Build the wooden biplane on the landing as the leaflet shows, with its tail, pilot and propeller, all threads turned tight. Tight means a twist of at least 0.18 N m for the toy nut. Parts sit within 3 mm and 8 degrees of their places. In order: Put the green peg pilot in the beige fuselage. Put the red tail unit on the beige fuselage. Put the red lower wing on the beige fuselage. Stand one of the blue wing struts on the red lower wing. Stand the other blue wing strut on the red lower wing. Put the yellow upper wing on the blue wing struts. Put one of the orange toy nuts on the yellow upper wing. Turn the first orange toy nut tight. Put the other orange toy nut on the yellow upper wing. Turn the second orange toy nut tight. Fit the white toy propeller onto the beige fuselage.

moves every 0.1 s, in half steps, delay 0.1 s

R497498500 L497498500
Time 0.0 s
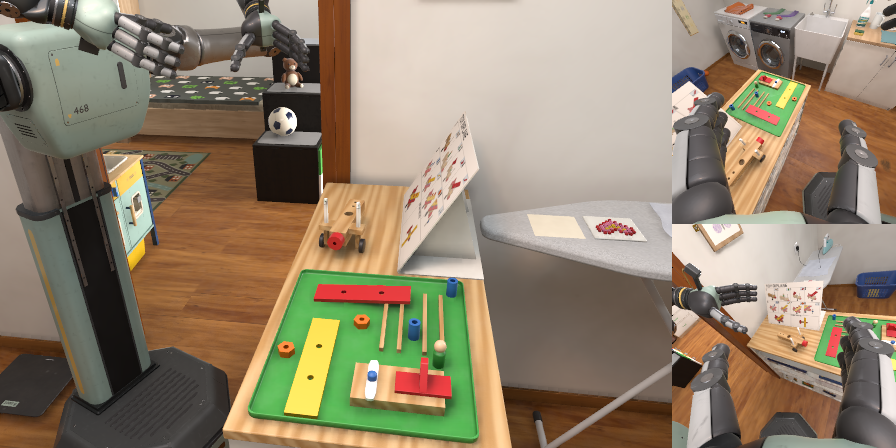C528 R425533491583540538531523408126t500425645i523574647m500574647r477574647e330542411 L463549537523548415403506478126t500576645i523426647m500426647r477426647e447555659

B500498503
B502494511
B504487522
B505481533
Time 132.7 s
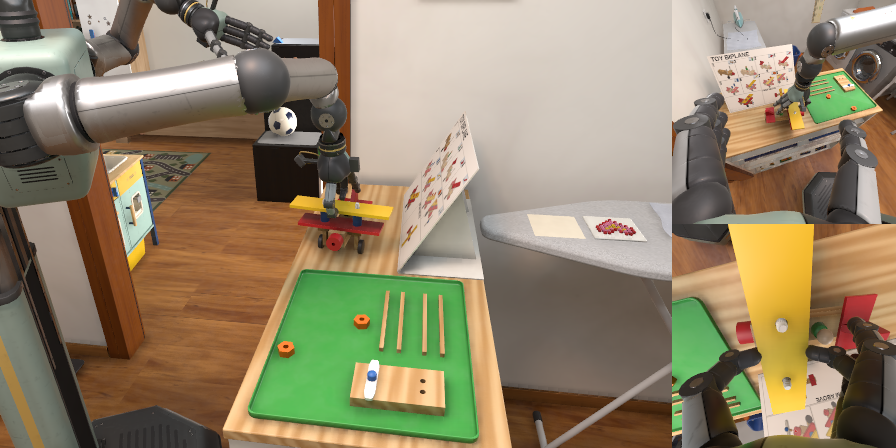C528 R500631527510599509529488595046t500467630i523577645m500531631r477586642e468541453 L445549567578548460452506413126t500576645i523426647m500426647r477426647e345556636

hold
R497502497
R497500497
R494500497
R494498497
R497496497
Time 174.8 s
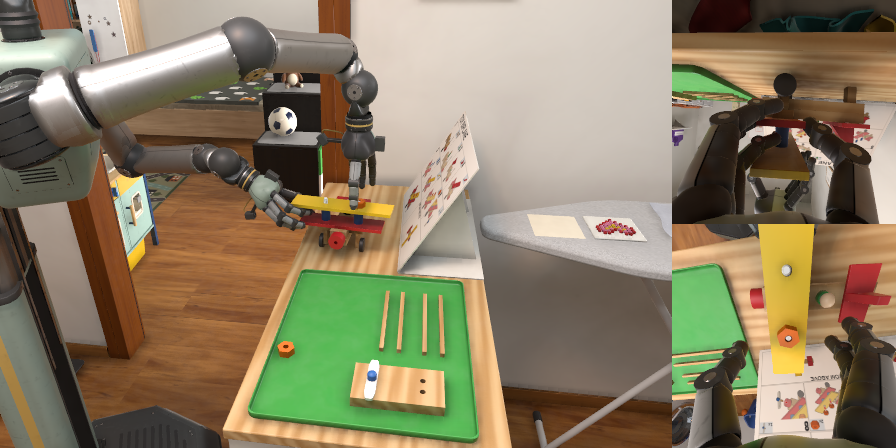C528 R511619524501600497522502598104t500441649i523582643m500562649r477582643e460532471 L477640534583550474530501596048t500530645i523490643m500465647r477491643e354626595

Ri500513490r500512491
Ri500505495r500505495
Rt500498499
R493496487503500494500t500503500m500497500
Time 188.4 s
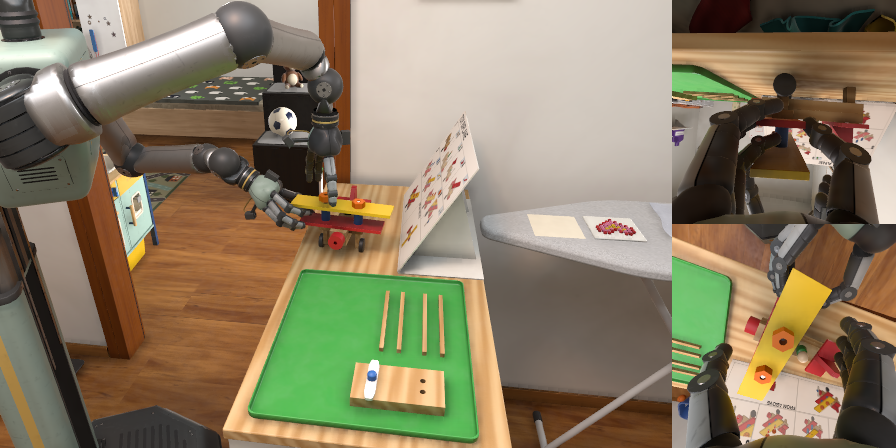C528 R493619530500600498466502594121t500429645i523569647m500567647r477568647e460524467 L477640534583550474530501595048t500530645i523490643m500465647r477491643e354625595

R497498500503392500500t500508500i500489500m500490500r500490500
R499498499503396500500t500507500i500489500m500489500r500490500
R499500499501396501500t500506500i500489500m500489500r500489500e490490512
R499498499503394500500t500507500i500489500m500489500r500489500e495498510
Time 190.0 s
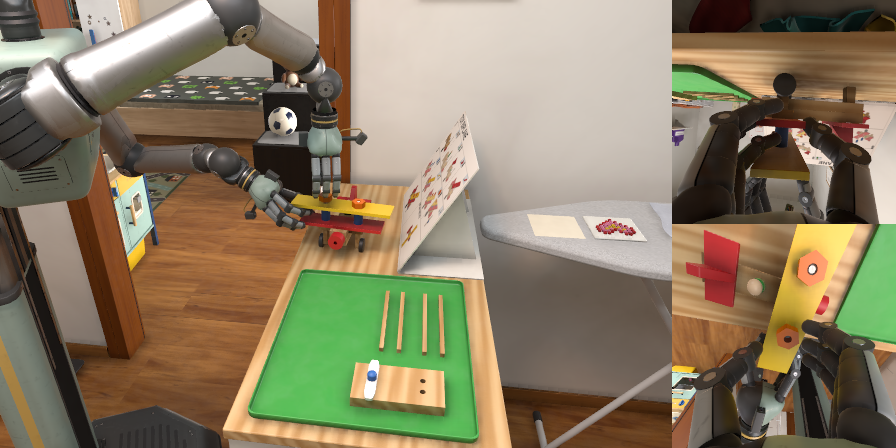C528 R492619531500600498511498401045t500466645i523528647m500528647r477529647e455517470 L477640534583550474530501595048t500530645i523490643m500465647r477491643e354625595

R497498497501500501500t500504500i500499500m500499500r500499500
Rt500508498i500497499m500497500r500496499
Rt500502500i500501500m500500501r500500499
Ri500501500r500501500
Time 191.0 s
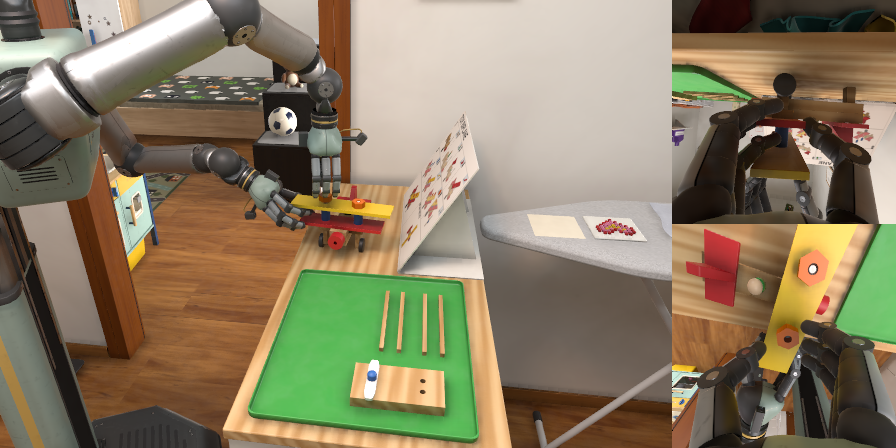C528 R492619531500600498511498401041t500470645i523528647m500528646r477528646e456518470 L477640534583550474530501595048t500530645i523490643m500465647r477491643e354625595

R499516496t500506500i500495500m500495500r500495500
R499514496t500509500i500491500m500492500r500492500
Rt500511500i500495500m500489500r500490500
Rt500505500i500495500m500501500r500495500
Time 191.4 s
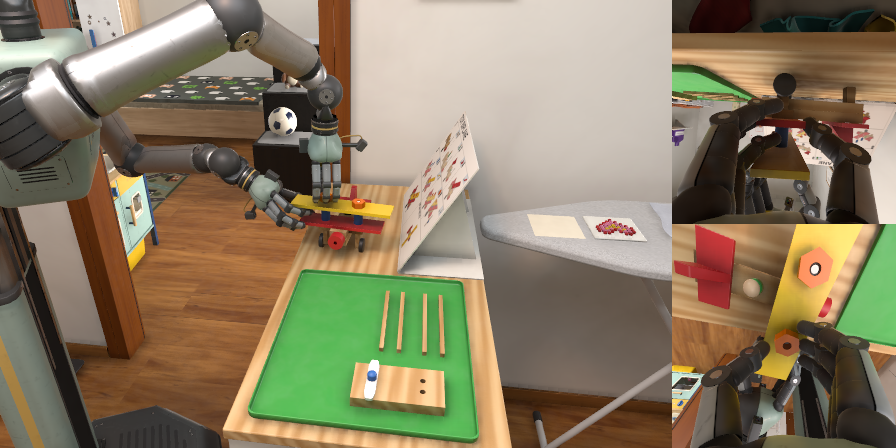C528 R492623530499600498511498401031t500476645i523522647m500524647r477522646e457520470 L477640534583550474530501595048t500530645i523490643m500465647r477491643e354625595

R497498497t500505500i500495500r500495500
Rt500502499i500498500m500497499r500500499
Rt500507498i500496499m500492499r500497499
Rt500510496i500496498m500490498r500496499
R497498497499508499500t500512495i500494498m500490498r500495499
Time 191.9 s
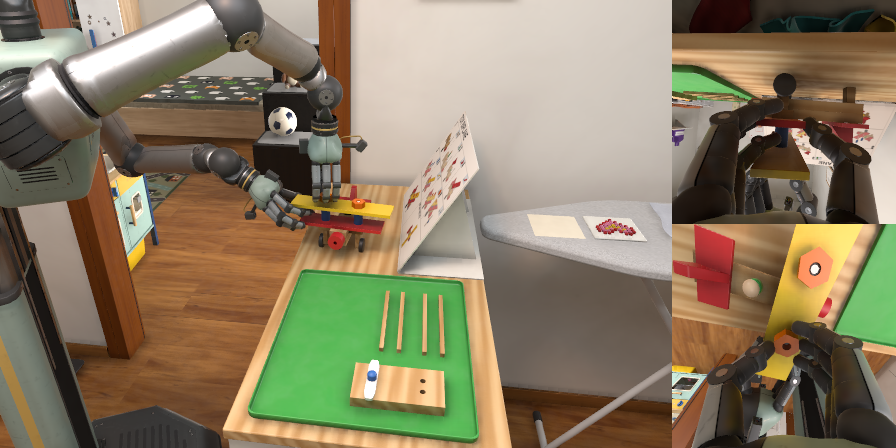C528 R492623530500600498511498401025t500481645i523517647m500523647r477517646e457520470 L477640534583550474530501595048t500530645i523490643m500465647r477491643e354625595

R500498497499546499500t500518491i500492497m500486496r500492497
R500498497499584499500t500520490i500493497m500484495r500493497
R502498496499604499500t500520491i500494498m500483495r500494498
R500498494499608499500t500519492m500482494
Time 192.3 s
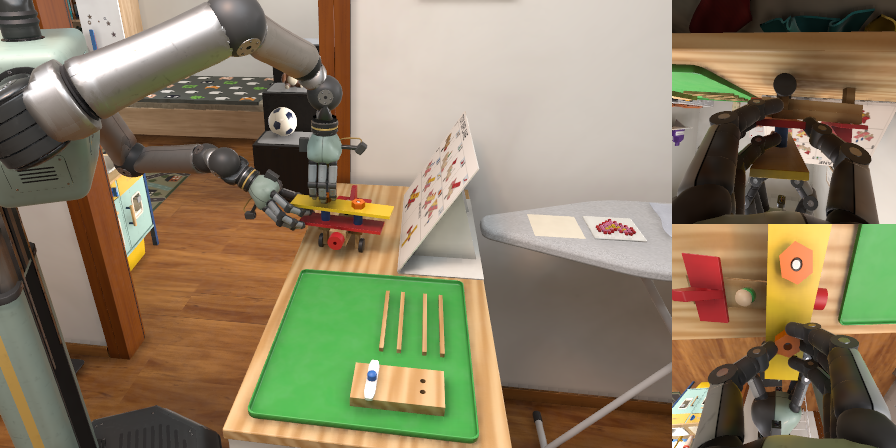C528 R492623531500600498479498402022t500484643i523510644m500524647r477510643e458522469 L477640534583550474530501595048t500530645i523490643m500465647r477491643e354625595

R500496494499610499500t500518492m500481494
R500496494499610499500t500517492i500497499
R497496494499608499500t500515494i500498500m500482495r500501501e507520499
R497496494499608499500t500514494i500499500m500483495r500502501e504514502
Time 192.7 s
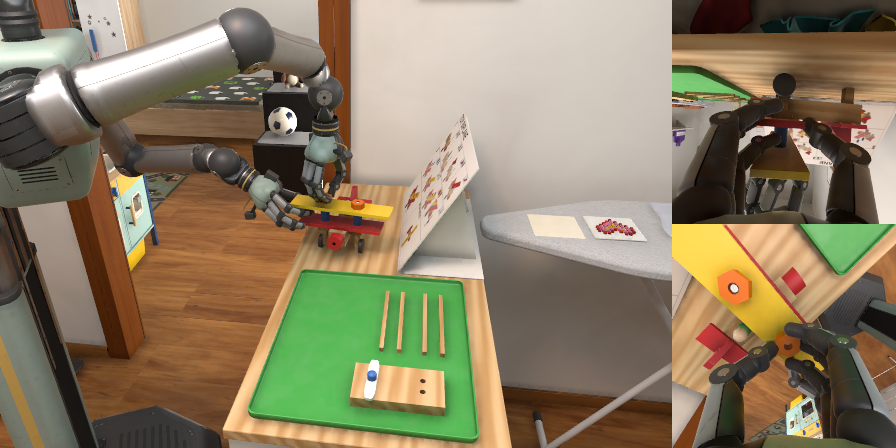C528 R493623530500600498414499448022t500485644i523509644m500524647r477507643e461529467 L477640534582550474530500595048t500530645i523490643m500465647r477491643e354625596

R496496496497606500500t500512495i500501500m500484495r500503501e500506503
R496498496500608500500t500511496m500487497r500503501e498496504
R494496497499606499500t500510496i500502500r500503501e498498504
R494496497499608499500t500509497e498500504
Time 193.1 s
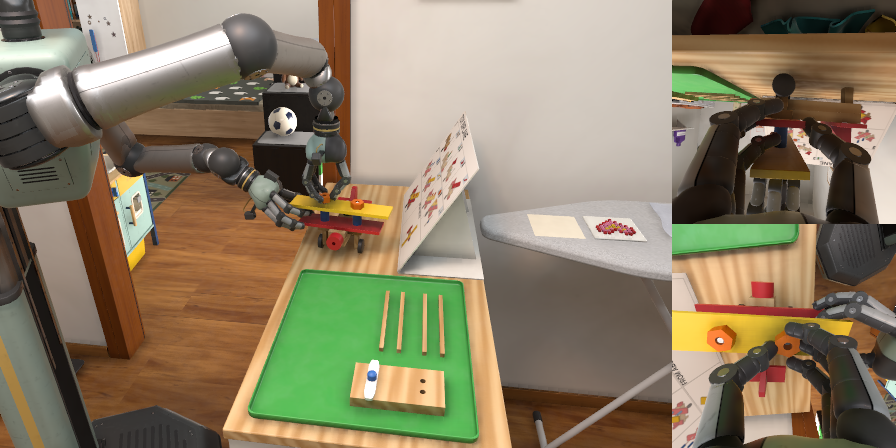C528 R493623529500600498404501526023t500484644i523510644m500524647r477509644e462530466 L477641534582550473531500595048t500530645i523490643m500464647r477491643e353625596

R494498497497606500500e498504507
R496498498497608500500e498504507
R494498500499606499500t500509496r500501500e498500504
R493498501499608499500m500489497e498500504
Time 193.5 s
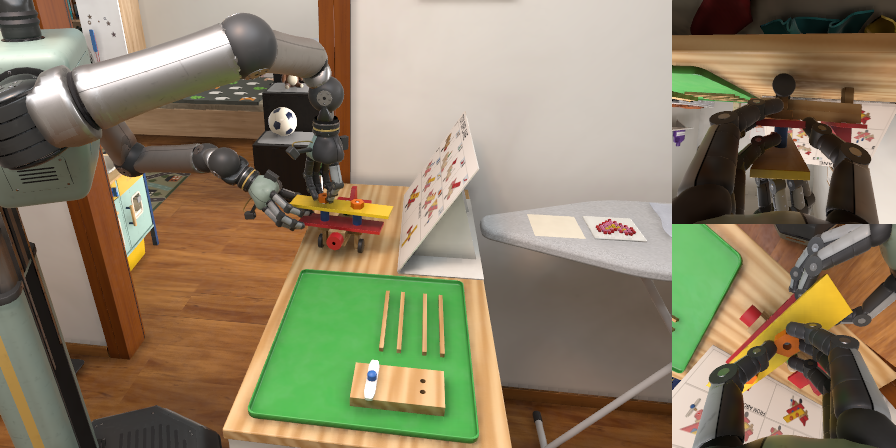C528 R493623529500600497453503588023t500483645i523512644m500523647r477511644e462530466 L477640534582550474530501595048t500530645i523490643m500465647r477491643e354625596

R494498500499608499500t500508497e498502504
R494498500499606499500t500509497e498502504
R494498500500604500500t500511496i500499500m500488496e500502506
R494498503500606500500t500509497m500491498e501508507
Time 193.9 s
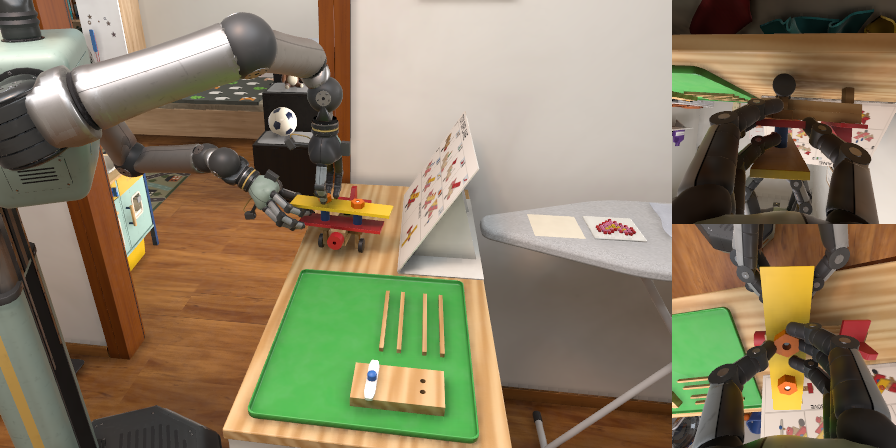C528 R492623529500600497533503594023t500482645i523512644m500523647r477512644e462530466 L477640534582550474530501595048t500530645i523490643m500465647r477491643e354625596

R494498503497608500500t500503499i500499500m500497499e498504507
R496498501499598499500t500499500i500501500m500501500
R497498503500562500500i500502500r500501500
R497500500500522500500t500499500m500501500r500502500e498504507
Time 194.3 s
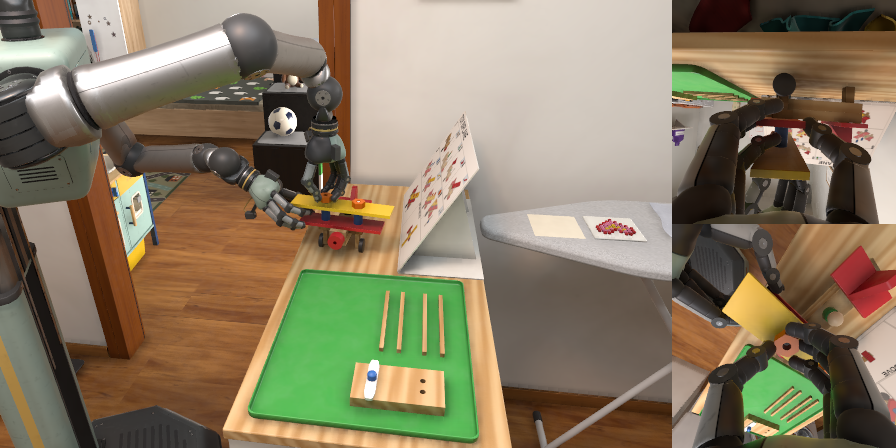C528 R492623529500600497590501544025t500482645i523511644m500524647r477512644e462530466 L478640534583550474530501595048t500530645i523490643m500465647r477491643e354625596

Rt500499500i500502500m500501500
Rt500497500i500504500m500503500r500504500
R499498499t500492500i500509501m500506500r500509501
Rt500489500i500512502m500507500r500512502
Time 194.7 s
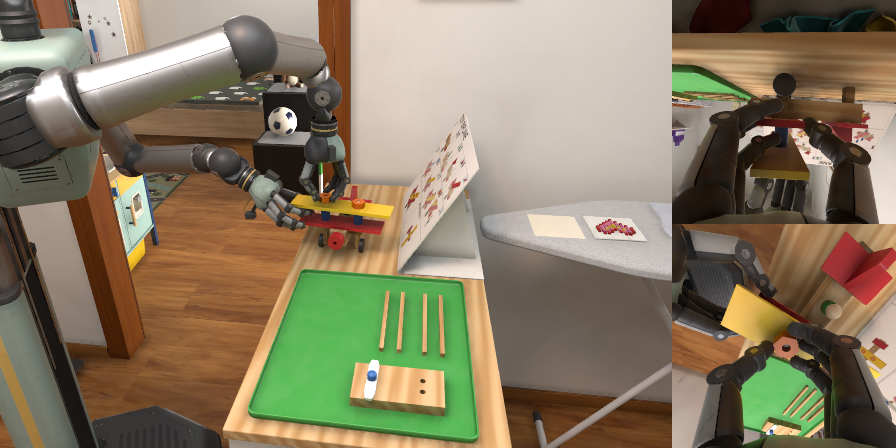C528 R492623530500600497594501535029t500479645i523514644m500525647r477514644e462531466 L477640534582550474530501595048t500530645i523490643m500465647r477491643e354625595

Rt500492500i500511502m500504500r500511502
Rm500500499
R497498497500490500500t500499499m500498499
R497498497501452501500i500502500m500497499r500502500
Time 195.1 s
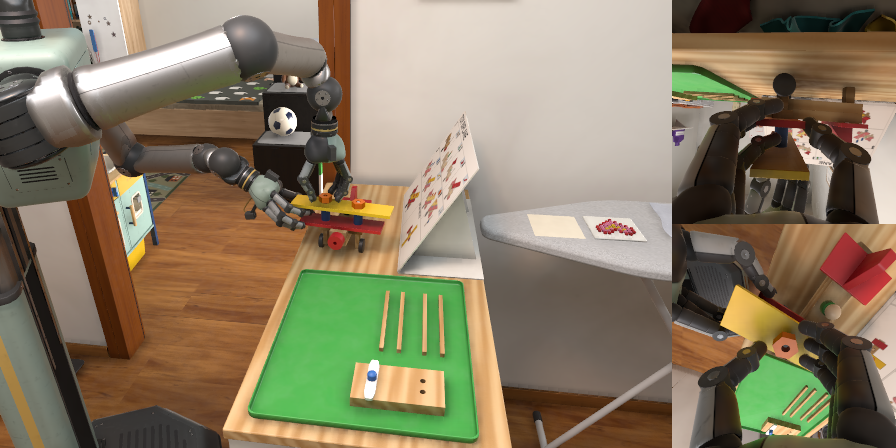C528 R492623530500600497594501535043t500470645i523526646m500531647r477526646e462531466 L477640534582550474530501595048t500530645i523490643m500465647r477491643e354625595

R497498497503412500500
R497498497503396500500e488474511
R497498497503396500500i500501500
R500498497503394500500
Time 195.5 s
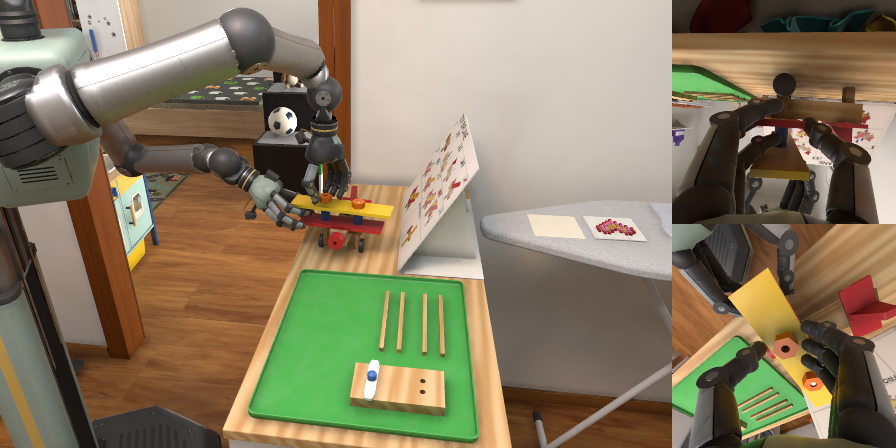C528 R492623529500600497561502579040t500470644i523527646m500528646r477527646e461527467 L477640534582550474530501595048t500530645i523490643m500465647r477491643e354625595

R500500497501394501500e484476515
R500498497501396501500e487484515
R499498499503394500500e494494508
R500498497503394500500e498500504
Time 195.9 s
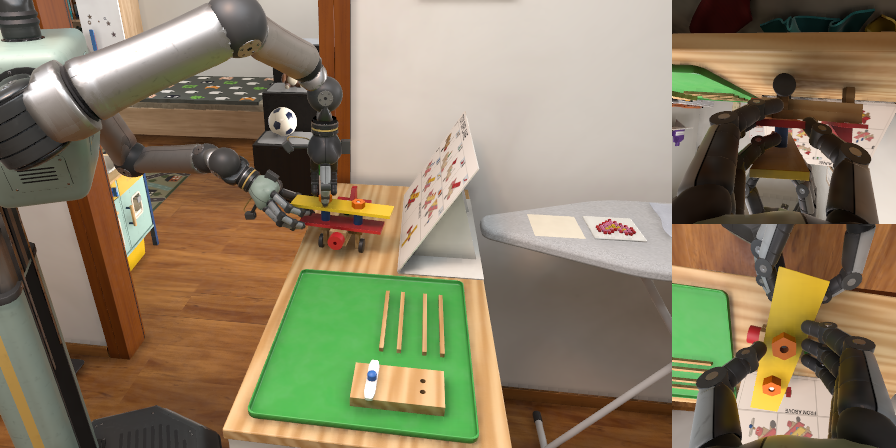C528 R493623529500600497486503599040t500470644i523528646m500528646r477528646e458522469 L477640534582550474530501595048t500530645i523490643m500465647r477491643e354625595

R500498497503392500500e500504506
R499498499503392500500e501506504
R500500500503396500500e501508504
R500500500501394501500e500508506
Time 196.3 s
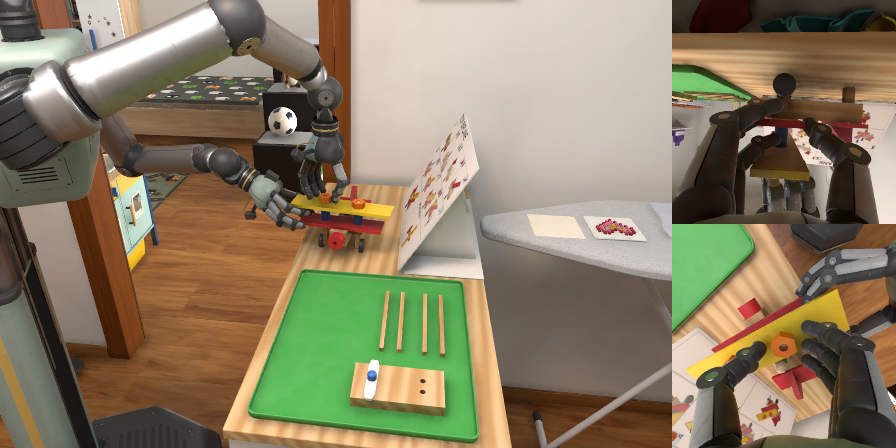C528 R493623530500600497419502558040t500470644i523528646m500528646r477528646e458521469 L477640534582550474530501595048t500530645i523490643m500465647r477491643e354625595

R497498500501392501500e498504507
R497498500503392500500e498502504
R499498499503394500500e500504503
R499498499503394500500e498502504
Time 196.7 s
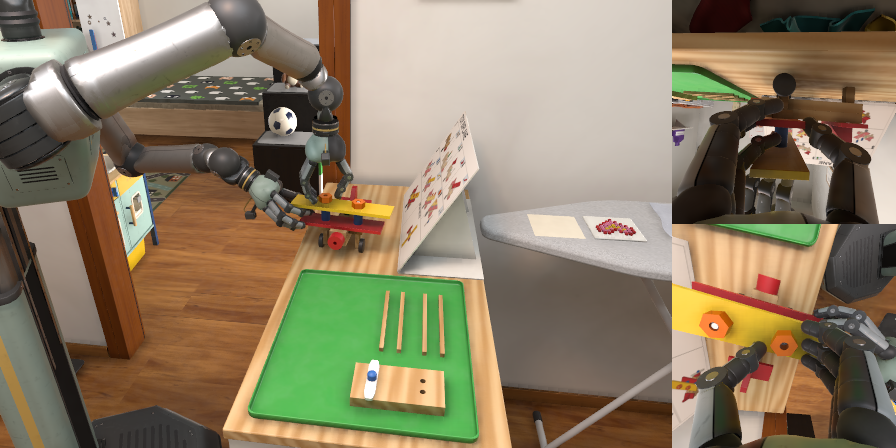C528 R493623530500600498402500482040t500470644i523528646m500528646r477528646e458522470 L477640534582550474530501595048t500530645i523490643m500465647r477491643e354625595

R497498500503394500500e497498506
R496498498503394500500e500502506
R496498498503394500500e501504504
R496500498503394500500e500504503
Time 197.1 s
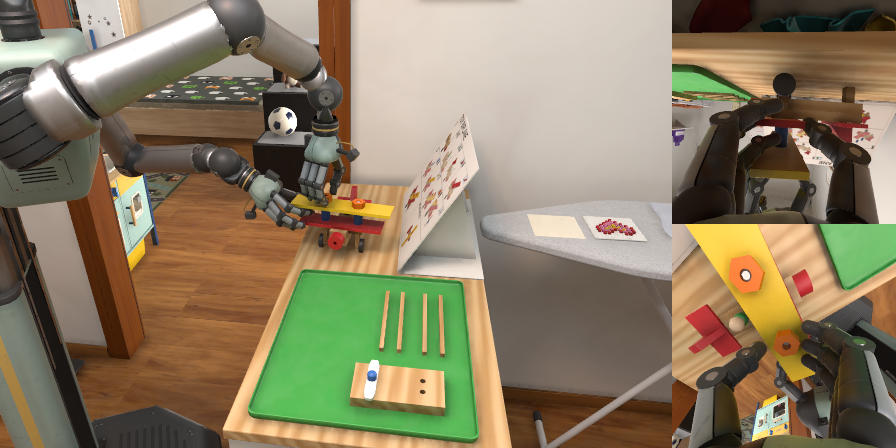C528 R493623530500600498445498416040t500470644i523528646m500528646r477528646e457521470 L477640534583550474530501595048t500530645i523490643m500465647r477491643e354625595

R496498498503392500500e500506506
R497498497501394501500e498504504
R497498497503396500500t500501500i500498500m500498500r500498500e500502503
R497498497503392500500t500505500i500495500m500495500r500495500e501504501
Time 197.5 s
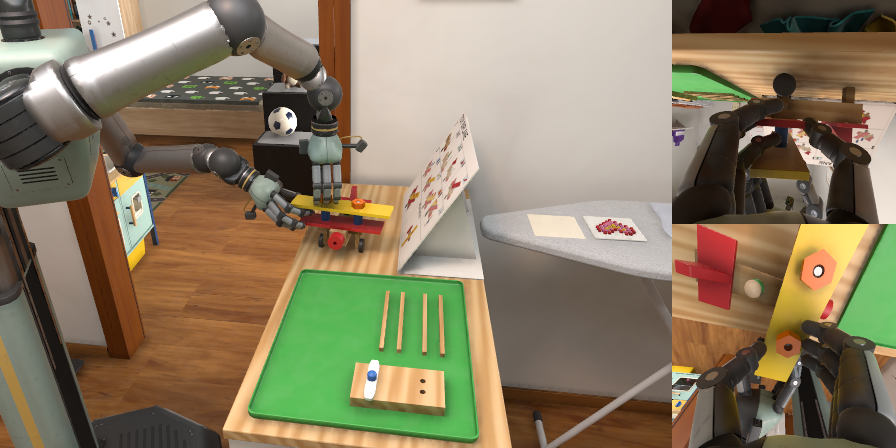C528 R492623531500600498522498402040t500470644i523528646m500528646r477528646e457521470 L477640534582550474530501595048t500530645i523490643m500465647r477491643e354625595

R496498496503404500500t500508500i500492500m500500501r500491500
R497498497501444501500t500511500i500490500m500501500r500490500
R497498497500482500500t500502500i500499500m500497500r500499500
Rt500509497i500495498m500490498r500496498
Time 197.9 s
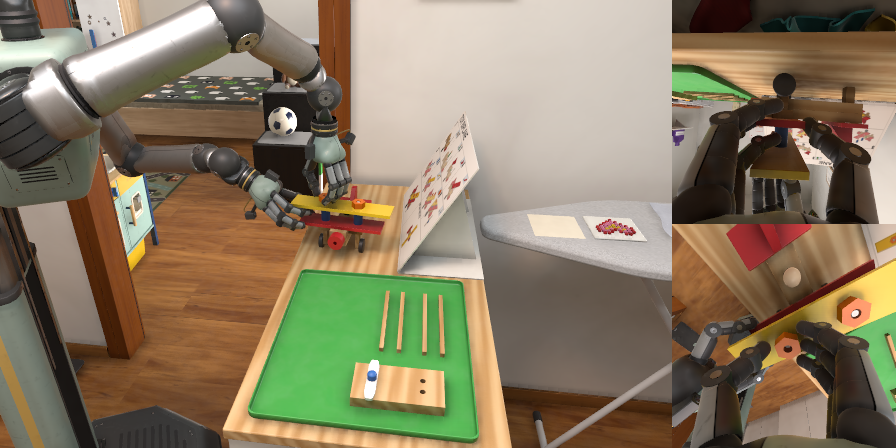C528 R492623530500600498577499436033t500477644i523521646m500527647r477520647e457520470 L477640534582550474530501595048t500530645i523490643m500465647r477491643e354625595

Rt500517493i500491497m500484497r500491497
R497498497500500500500t500502501i500497501m500501500r500497501
R497498497500510500500t500500501i500502501m500497499r500501501
R500498497500550500500t500507498i500499500m500491498r500499500
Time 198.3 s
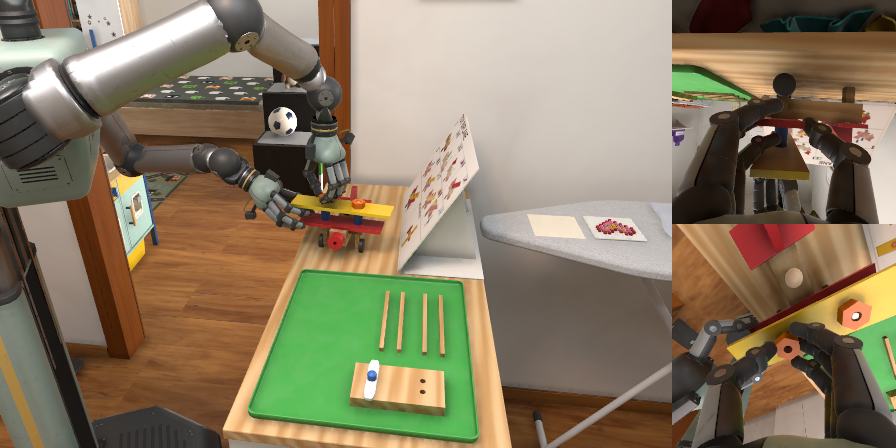C528 R492623530500600498577499437024t500483643i523514645m500525647r477514645e457520470 L477640534582550474530501595048t500530645i523490643m500465647r477491643e354625595

R500498497499588499500t500517492i500493497m500486496r500494497
R500498497499602499500t500518492m500486496r500492497
R500498497497606500500t500519491i500492497m500483495r500492497
R502498496497606500500t500517493i500495499m500481495
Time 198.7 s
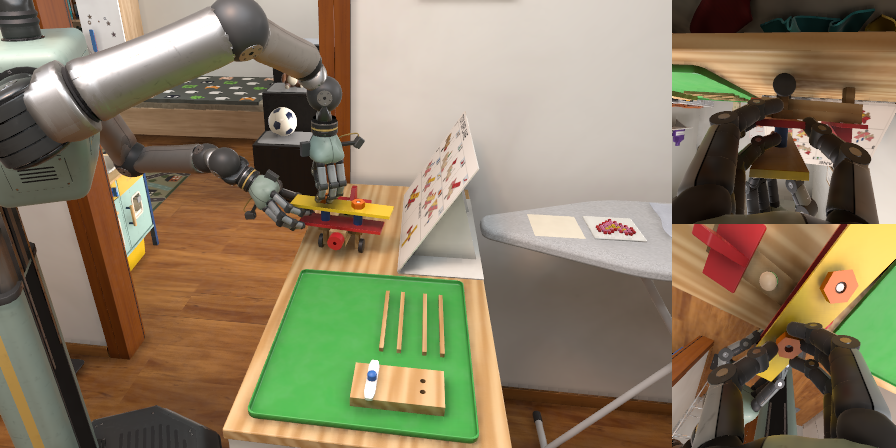C528 R493623531500600498533498405023t500485643i523511644m500525647r477512644e459524469 L477640534582550474530501595048t500530645i523490643m500464647r477491643e354625595

R500498497499606499500t500517492m500480494
R499498496499606499500m500479494r500497499e507522496
R497498494497606500500r500498500
R499496496497604500500e500506503
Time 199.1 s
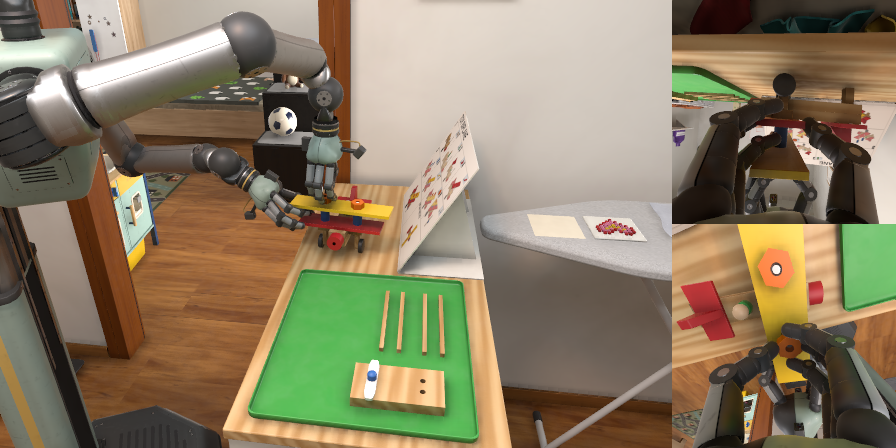C528 R493624531500600498454498411023t500486643i523506643m500526647r477508643e461530467 L477641534582550474530500595048t500530645i523490643m500464647r477491643e354625596

R497496497499606499500t500515493r500500501e497494503
R496496496499606499500t500514494i500501500m500480494e499498501
R494498497499606499500t500513495i500502501e500504503
R496498498499606499500m500481495r500501500e498500504
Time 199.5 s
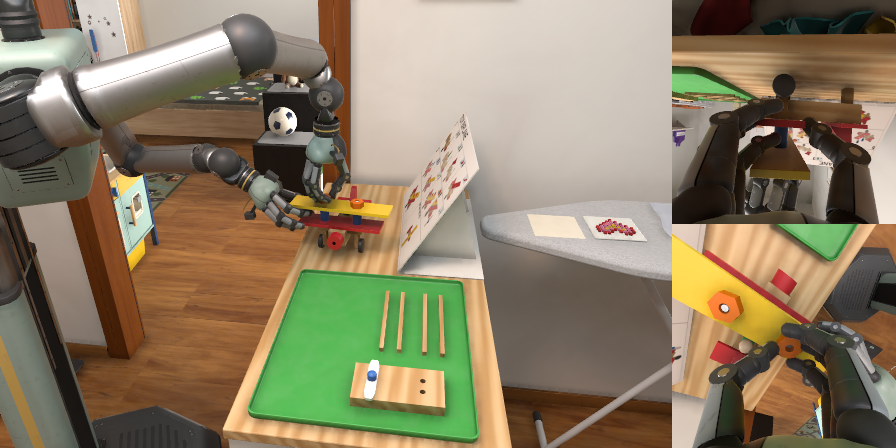C528 R493624530500600497404500471023t500485643i523506643m500526647r477509644e461530467 L477641534582550473530501595048t500530645i523490643m500464647r477491643e353625596

R496498498500606500500t500512495i500502501m500482495r500502500e500502503
R494498500500606500500t500511496m500485496r500503501e500502503
R494498500499606499500t500510496i500502500m500486496e498500504
R494498500499604499500i500502501m500484496r500503502e500506508
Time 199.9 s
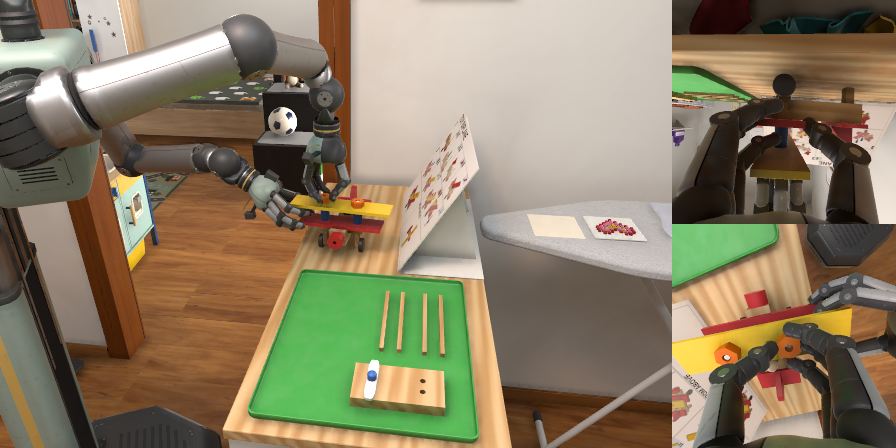C528 R493624529500600497413501549023t500485644i523508644m500525647r477509644e462530466 L477641534582550474530501595048t500530645i523490643m500465647r477491643e354625596

R496500501499606499500t500510496e498504507
R496498501500606500500m500485496e497496508
R494498503500606500500t500510496i500501500m500486496r500501500
R496498501499608499500t500509496m500487496e500506506
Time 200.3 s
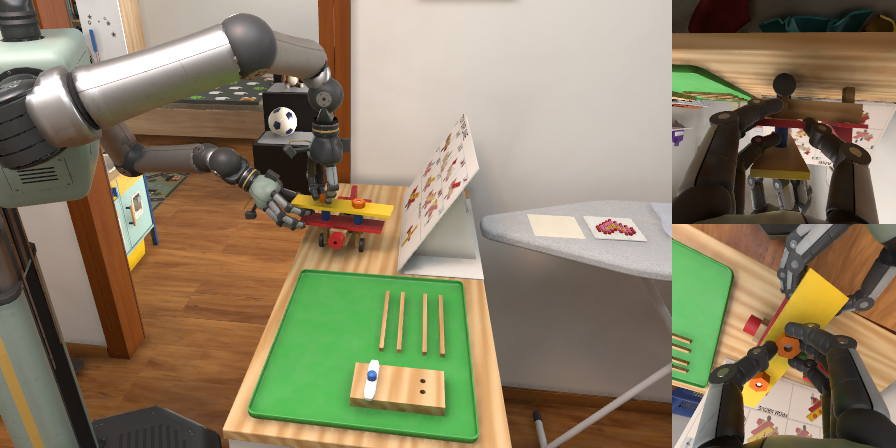C528 R493624529500600497474503597023t500483644i523510645m500524647r477511646e462530466 L478640535583550474530501595048t500530645i523490643m500465647r477491643e354625596

R497500503499604499500i500501500e495496510
R497498503499606499500r500499499e497500508
R497498503499604499500t500508497m500491498e498504507
R499500501499608499500t500503500m500498500r500499500
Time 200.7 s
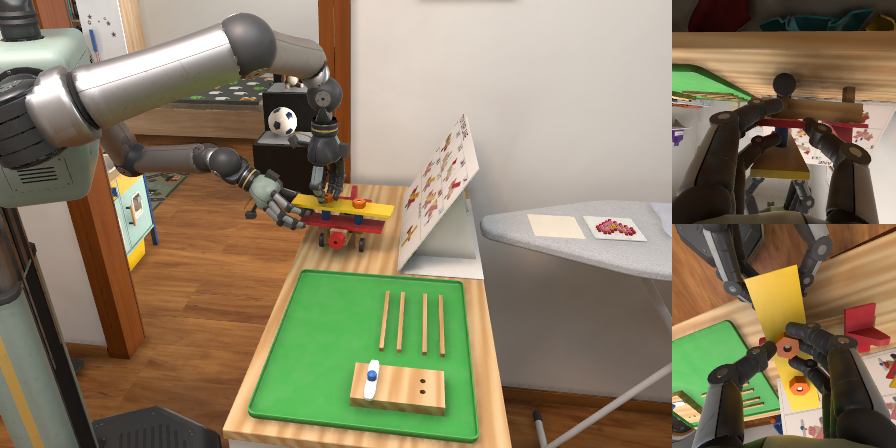C528 R492624529500600497552502586024t500483644i523511644m500524647r477511645e462530466 L478640535583550474530501595048t500530645i523490643m500465647r477491643e354625596

R500498500500596500500t500499500m500501500r500501501e504518502
R500500497500558500500i500501500
Rm500501500r500502500
Rt500500499i500502500m500502500r500502500
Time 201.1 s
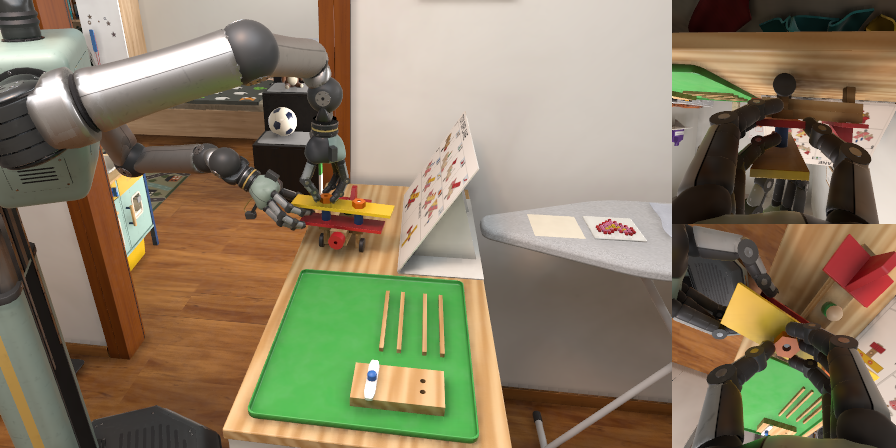C528 R492624530500600498593501536027t500480645i523511645m500525647r477512646e462532466 L478640534583550474530501595048t500530645i523490643m500465647r477491643e354625595

Rt500498499i500504500m500504500r500504500
Rt500493500i500511501m500506500r500511501
Rt500490500i500513502m500507500r500513501
Rt500490500i500511501m500504499r500511500
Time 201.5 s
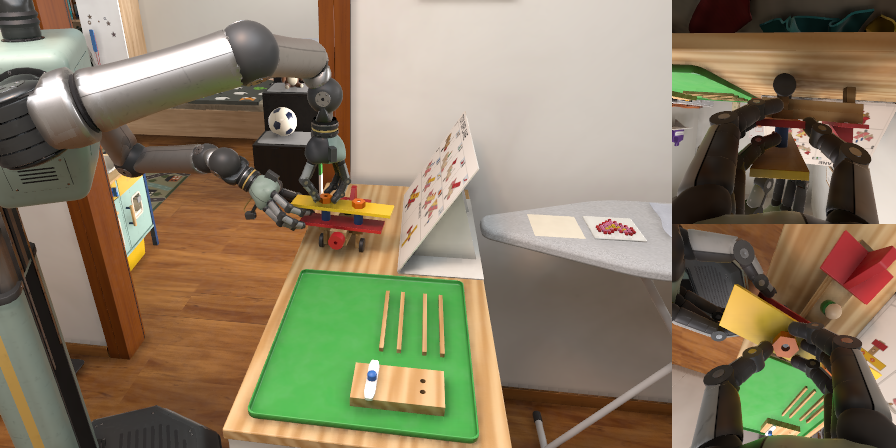C528 R492624530500600498593501536033t500478644i523516645m500528647r477516646e462532466 L478640534583550474530501595048t500530645i523490643m500465647r477491643e354625595

Rt500495500i500507501m500501499r500507500
R497498497500488500500m500498499
R497498497501446501500t500501501m500497500
R497498497503410500500i500501500m500497500
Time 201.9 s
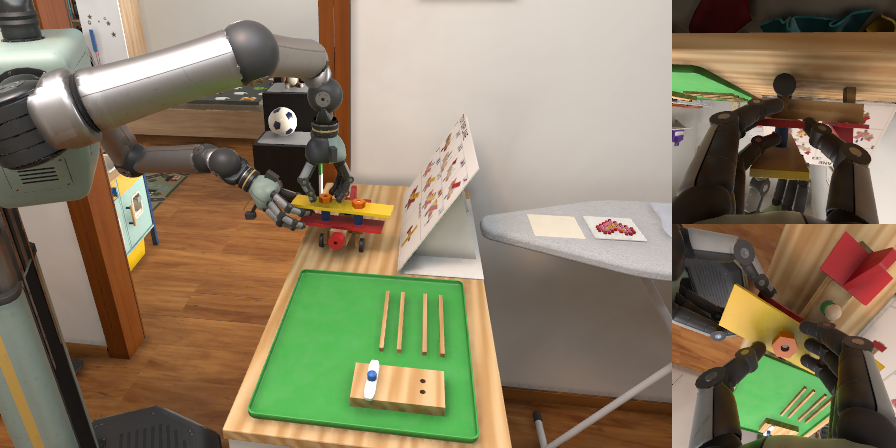C528 R492624530500600497592501539044t500470644i523526646m500531646r477527646e462532466 L477640534583550474530501595048t500530645i523490643m500465647r477491643e354625595

R499498499503396500500i500501500e488474511
R497498497503396500500
R499498499503394500500m500499500
R500498497503394500500
